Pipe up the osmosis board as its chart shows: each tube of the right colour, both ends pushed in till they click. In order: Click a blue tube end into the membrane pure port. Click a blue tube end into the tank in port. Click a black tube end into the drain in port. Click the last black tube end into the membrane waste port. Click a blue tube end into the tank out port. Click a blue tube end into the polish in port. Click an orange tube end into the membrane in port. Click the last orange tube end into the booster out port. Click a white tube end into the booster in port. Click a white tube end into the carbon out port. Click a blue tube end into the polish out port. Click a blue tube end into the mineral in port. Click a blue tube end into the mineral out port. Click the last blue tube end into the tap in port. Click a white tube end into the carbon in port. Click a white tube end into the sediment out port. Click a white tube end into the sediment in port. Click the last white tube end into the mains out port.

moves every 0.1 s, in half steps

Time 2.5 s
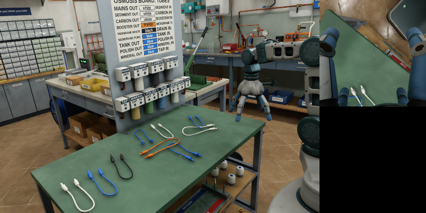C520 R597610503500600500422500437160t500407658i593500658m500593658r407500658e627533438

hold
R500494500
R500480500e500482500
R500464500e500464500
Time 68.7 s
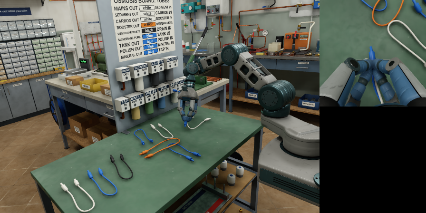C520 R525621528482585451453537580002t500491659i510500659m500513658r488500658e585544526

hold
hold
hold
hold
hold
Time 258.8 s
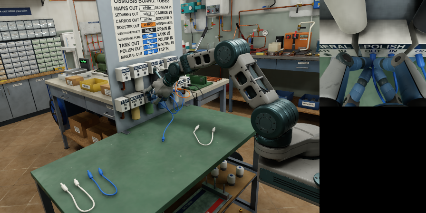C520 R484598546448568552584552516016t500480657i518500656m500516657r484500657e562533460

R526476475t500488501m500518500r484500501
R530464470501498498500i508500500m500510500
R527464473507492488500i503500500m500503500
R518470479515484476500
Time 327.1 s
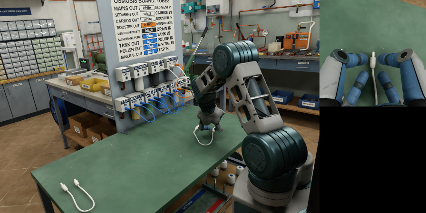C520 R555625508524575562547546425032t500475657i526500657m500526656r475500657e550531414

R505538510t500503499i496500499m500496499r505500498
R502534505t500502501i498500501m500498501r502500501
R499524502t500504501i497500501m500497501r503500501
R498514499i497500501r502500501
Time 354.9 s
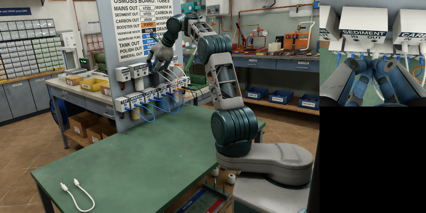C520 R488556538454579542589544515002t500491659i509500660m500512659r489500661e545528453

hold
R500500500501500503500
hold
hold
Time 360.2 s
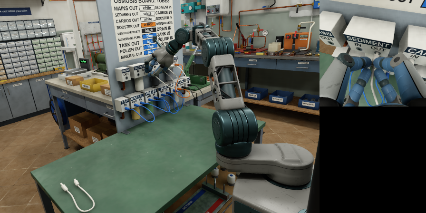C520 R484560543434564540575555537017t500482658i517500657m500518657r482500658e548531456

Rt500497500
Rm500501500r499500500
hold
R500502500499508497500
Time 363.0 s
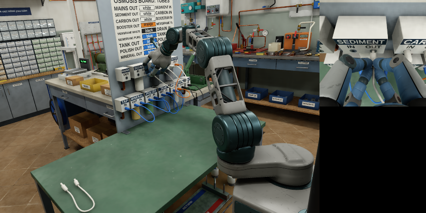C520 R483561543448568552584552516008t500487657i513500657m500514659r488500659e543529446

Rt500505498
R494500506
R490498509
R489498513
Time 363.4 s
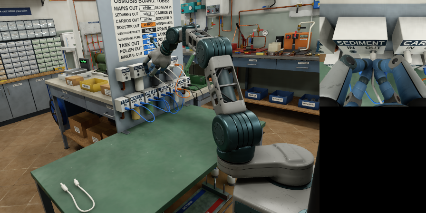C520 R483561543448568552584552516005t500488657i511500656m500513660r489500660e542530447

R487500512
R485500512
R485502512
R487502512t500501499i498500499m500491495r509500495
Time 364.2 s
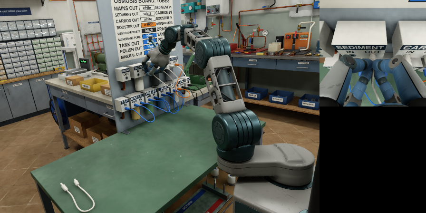C520 R482560545448569551584552515005t500489656i510500656m500513659r488500659e542530449

R492502505t500501499i497500499m500490495r510500495
R498502499t500493500i507500500m500501497r498500497
R505498491t500483501i518500502m500514498r484500499e504504484
R512492485t500485501i521500502m500518499r480500499e506498483
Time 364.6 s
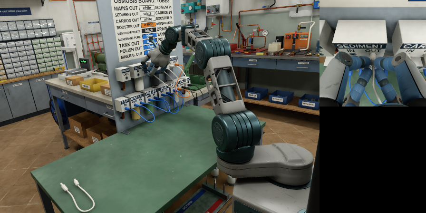C520 R483560544448568552584552516023t500478657i520500657m500520658r481500658e542530447

R524478475t500486501m500518499r482500500
R531466467500502500500m500510499
R524476456495510502500i503500500m500503500r496500500
R509494439490516505500
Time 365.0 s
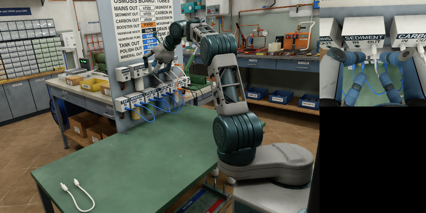C520 R488555536449568553584554511045t500468658i532500658m500533657r468500658e545527440

R489514419485520505500
R473526405483520505500
R459534396484516503500
R451538395485510499500
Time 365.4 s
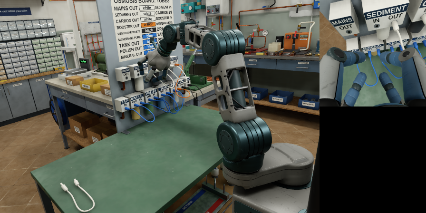C520 R481561516453572551582557495045t500468658i532500658m500532658r468500658e544523422

R448540396486508497500
R444542397488506498500
R443544399489502496500
R442544401491500495500e488508455
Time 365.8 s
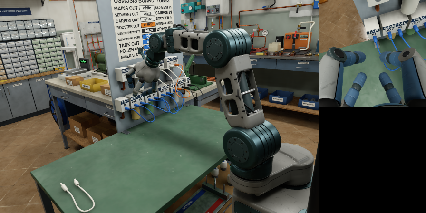C520 R470570494455577546583555488045t500468658i532500658m500532658r468500658e543522408

R442544402491500495500
R440544402494500494500
R439544404496500494500
R439548404496498492500
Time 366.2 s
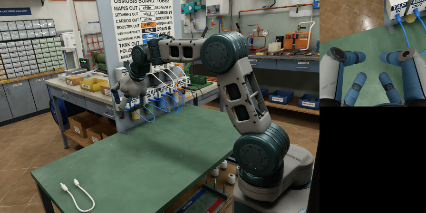C520 R457580473459581542585551485045t500468658i532500658m500532658r468500658e540523400

R439548404498498493500
R437548403499498491500
R437548405501498492500
R438548406503498492500
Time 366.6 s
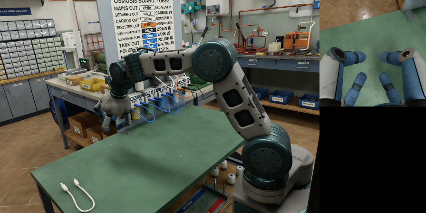C520 R444590453463583541588546487045t500468658i532500658m500532658r468500658e532526394

R438550406506498494500e450532461
R438552406506500496500e447540458
R438556406508500496500
R440556408510502497500
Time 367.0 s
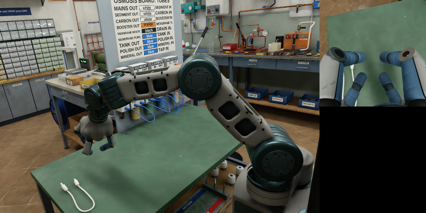C520 R431601433466582545589543489045t500468658i532500658m500532658r468500658e521534386

R443558411513504500500
R447560417513506500500
R458558434512508502500
R471550458512510502500
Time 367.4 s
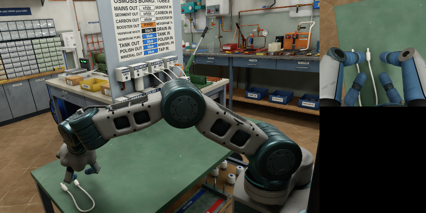C520 R421613418468578554589545488045t500468658i532500658m500532658r468500658e509546376

R486530480
hold
R502500501
hold
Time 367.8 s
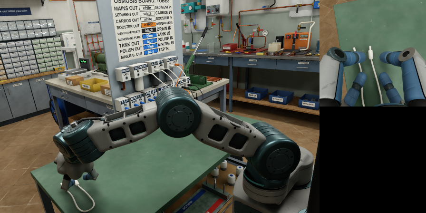C520 R420616416469577556588545487045t500468658i532500658m500532658r468500658e505550374

R497502501t500505500i494500500m500494500r506500500
R491510512502494501500
R486520522502488501500t500505500r506500500
R486528527502484501500t500503499i495500498m500495498r505500498
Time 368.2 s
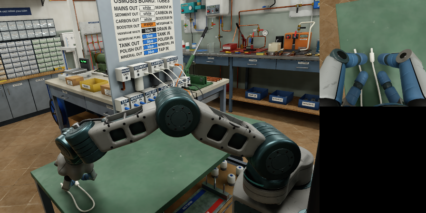C520 R418619419466576555589546493034t500473658i526500658m500526658r474500658e505551375

R486532527501484503500t500506497i491500496m500491496r509500496
R488536521501484503500t500501500i499500500m500499500r501500500
R490538516501486503500i502500501m500502501r498500501
R494538511499490502500
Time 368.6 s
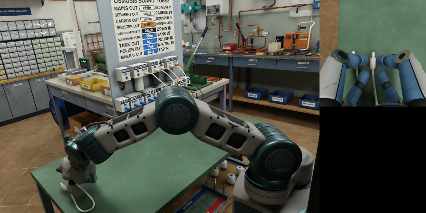C520 R415627423459575552588547502030t500475657i524500657m500524657r476500657e505551379

R498536506t500504501i497500501m500497501r503500501
R499524502t500505500
R501514498t500505500
R503510497t500506500i495500500m500496501r504500501
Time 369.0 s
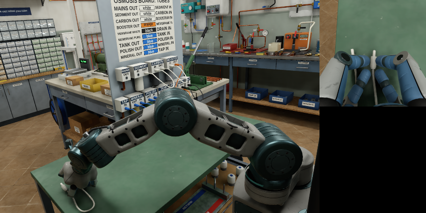C520 R415631423458575551588547503020t500480658i521500658m500518656r482500657e505552380

R504508499501500498500t500505500i495500500m500497501r503500501
R503508497t500505500i495500500m500497501r503500501
R503508499t500506500i495500500m500497501r503500501
R503508499t500505500i495500500m500497501r504500501
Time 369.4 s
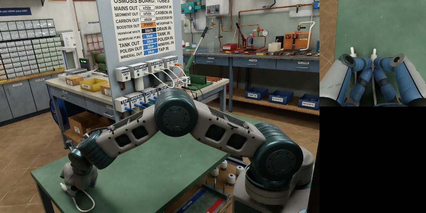C520 R415631423458575551588547503008t500486658i515500658m500514657r486500657e505552379

R503508499t500506500i495500500m500496501r504500501
Rt500506500i495500500m500495500r502500500
R502510501t500506500i494500500m500494500r500500499
Rt500507499i493500499m500499499r500500499
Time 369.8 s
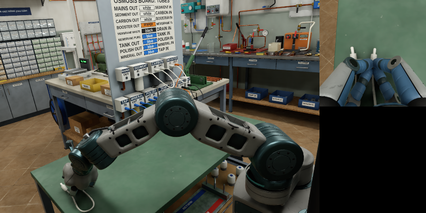C520 R415631423458575551588547503003t500490659i512500659m500512659r487500658e505552379

R502510501t500509498i492500499
R504504499i491500498
R509496499t500506497i493500497m500497499r501500499
R513486498t500510495i488500494m500491497r508500497
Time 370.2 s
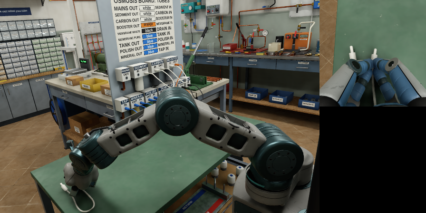C520 R417630422458575551588547503003t500491660i511500661m500513659r486500658e506552379

R516476497t500511494i486500492m500488495r511500496
R517468495t500512494i485500492m500487494r512500495
R517466495t500513493i484500491m500487493r512500494e522484491
R516472497i482500490m500486492r513500493
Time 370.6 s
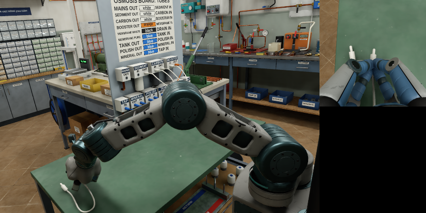C520 R420624422458575551588547503001t500492660i511500660m500512659r487500658e510548378

R511480498t500514492i481500489m500485491r514500492
R507488498t500515492i480500489m500483491r516500492
hold
Rm500484491
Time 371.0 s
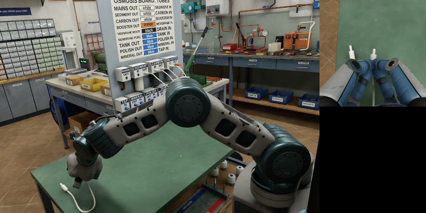C520 R421622421459575551588547503000t500492660i510500660m500511658r488500658e512546377

hold
hold
hold
hold
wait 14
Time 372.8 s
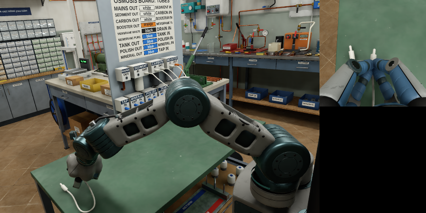C520 R421622421459575551588547503000t500492660i510500660m500511658r488500658e512546377

hold
hold
hold
hold
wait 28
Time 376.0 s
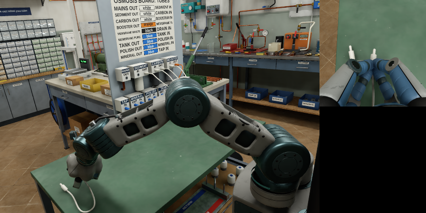C520 R421622421459575551588547503000t500492660i510500660m500511658r488500658e512546377

hold
hold
R514480514494496500500
R530460528488492498500
R554444549484492496500
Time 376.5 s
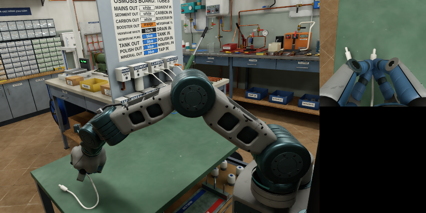C520 R425617425457578546589546504000t500492660i510500660m500511658r488500658e515542380

R569444561484494496500t500512494i484500492m500488494r511500494
R577444570484496496500t500511494i486500492m500489494r510500495
R582444574485498499500i486500493m500490495r509500496
R585444577487500500500i485500492m500488494r510500495
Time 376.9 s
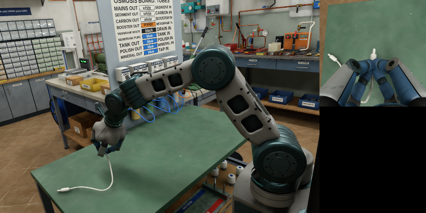C520 R441605439457582537589546502001t500492660i511500660m500512659r487500658e530529388

R585446575489500500500t500512494i484500491m500487493r512500494
R585448575490500503500t500513493i482500490m500486492r513500493
R585450577492502504500t500514492i481500489m500485491r514500492
R584450579496504505500t500515492i480500489m500484491r515500492
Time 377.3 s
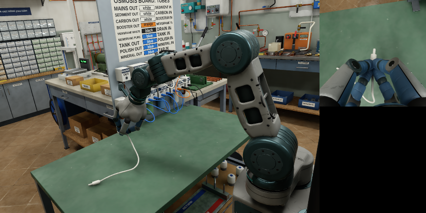C520 R459594455455583533588548498000t500492660i511500660m500511658r488500658e543522392

R584450579499504504500t500511495i486500493m500490495r509500496
R582452579501504504500
R582452579501504504500t500511494i485500492m500489494r510500495
R580452578502504505500t500512493i483500491m500487493r512500494
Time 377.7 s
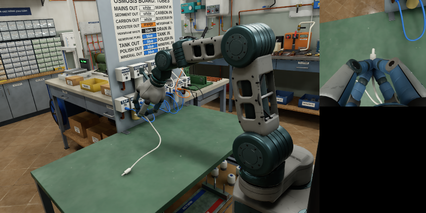C520 R477584471453581535586551496001t500492660i511500660m500512659r487500658e551519394

R580450580505504504500t500513492i482500490m500486492r513500493
R577450581508502503500t500514493i481500490m500484492r514500493
R576450583510500502500t500515492i480500489m500483491r515500492e505504527
R571450585513496500500i479500488r516500491e504506537
